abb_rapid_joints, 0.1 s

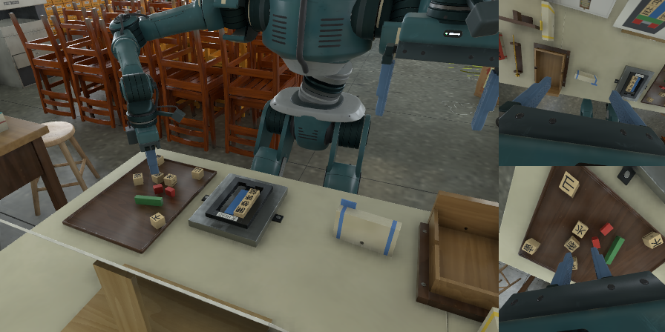R joints 67 64 -84 109 -105 79 89, 409 -301 71, 0 0 -100, 68 74 0, 35. L joints 120 50 -106 90 109 -98 39, 481 281 347, 0 0 -100, 0 -100 0, 110. Torso joints 386. Base. Camera 967 240 538, -76 -36 -54, -42 91 -2
T_ROB_R: MoveAbsJ [66.6,64.0,-84.4,109.2,-104.8,78.8,88.8], vmax, fine, tool0;
T_ROB_R: g_MoveTo 34.9;
T_ROB_L: MoveAbsJ [120.4,49.5,-105.6,89.6,109.4,-98.1,38.8], vmax, fine, tool0;
T_ROB_L: g_MoveTo 110.0;
Set_torso [386.2];
Set_base [0.0,0.0,0.0];

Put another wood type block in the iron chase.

T_ROB_R: MoveAbsJ [65.5,67.6,-83.6,105.9,-103.6,77.0,86.6], vmax, fine, tool0;
